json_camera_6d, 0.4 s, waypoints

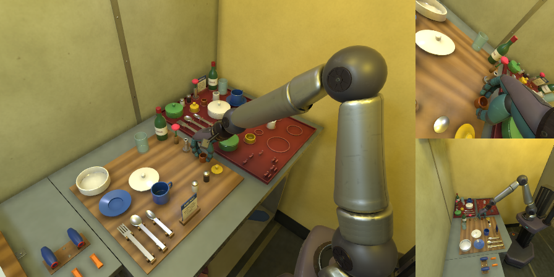R -17 61 942, -1 75 67, -75 -45 49, 32, tips 15 23 125, 24 70 125, 6 71 125, -10 40 66, -21 39 59. Base. Camera 707, 1 -74 -67
{"arm": {"position": [-0.017, 0.061, 0.942], "rotation": [-0.664, 0.495, -0.561, -0.748, -0.446, 0.492], "gripper": 0.032, "thumb": [0.015, 0.023, 0.125], "index": [0.024, 0.070, 0.125], "middle": [0.006, 0.071, 0.125], "ring": [-0.010, 0.040, 0.066], "little": [-0.021, 0.039, 0.059]}, "base": [0.000, 0.000, 0.000]}

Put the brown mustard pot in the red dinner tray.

{"arm": {"position": [-0.016, 0.063, 0.945], "rotation": [-0.665, 0.494, -0.561, -0.747, -0.448, 0.491], "gripper": 0.020, "thumb": [0.015, 0.028, 0.124], "index": [0.024, 0.065, 0.125], "middle": [0.006, 0.064, 0.125], "ring": [-0.010, 0.040, 0.065], "little": [-0.022, 0.039, 0.059]}, "base": [0.000, 0.000, 0.000]}
